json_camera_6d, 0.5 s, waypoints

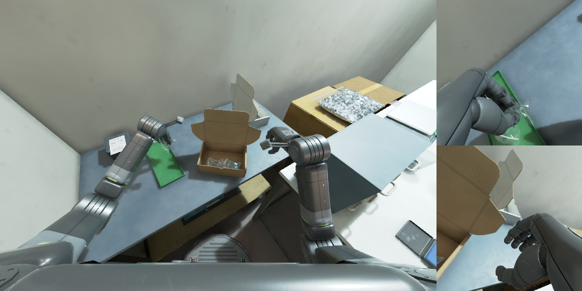R 210 0 593, -6 43 90, 6 -90 43, 38, tips 15 20 124, 21 73 125, 4 74 125, -13 74 122, -27 76 109. L -249 -25 734, 8 61 79, 40 71 -59, 0, tips 15 -34 125, 22 -49 125, 4 -49 125, -13 -47 122, -28 -49 109. Base. Head 0 50. Camera 664, 0 -64 -77
{"right": {"position": [0.210, 0.000, 0.593], "rotation": [-0.996, -0.080, -0.028, 0.060, -0.900, 0.432], "gripper": 0.038, "thumb": [0.015, 0.020, 0.124], "index": [0.021, 0.073, 0.125], "middle": [0.004, 0.074, 0.125], "ring": [-0.013, 0.074, 0.122], "little": [-0.027, 0.076, 0.109]}, "left": {"position": [-0.249, -0.025, 0.734], "rotation": [0.915, -0.358, 0.186, 0.396, 0.707, -0.586], "gripper": 0.000, "thumb": [0.015, -0.034, 0.125], "index": [0.022, -0.049, 0.125], "middle": [0.004, -0.049, 0.125], "ring": [-0.013, -0.047, 0.122], "little": [-0.028, -0.049, 0.109]}, "base": [0.000, 0.000, 0.000], "head": [0.000, 0.872]}

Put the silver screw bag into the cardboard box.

{"right": {"position": [0.211, 0.000, 0.593], "rotation": [-0.996, -0.080, -0.028, 0.060, -0.900, 0.432], "gripper": 0.039, "thumb": [0.015, 0.020, 0.124], "index": [0.021, 0.073, 0.125], "middle": [0.004, 0.074, 0.125], "ring": [-0.013, 0.074, 0.122], "little": [-0.027, 0.076, 0.109]}, "left": {"position": [-0.053, 0.000, 0.698], "rotation": [0.943, -0.043, -0.331, -0.157, 0.819, -0.551], "gripper": 0.000, "thumb": [0.016, -0.051, 0.119], "index": [0.020, -0.041, 0.121], "middle": [0.004, -0.045, 0.123], "ring": [-0.012, -0.046, 0.122], "little": [-0.028, -0.049, 0.109]}, "base": [0.000, 0.000, 0.000], "head": [0.000, 0.872]}
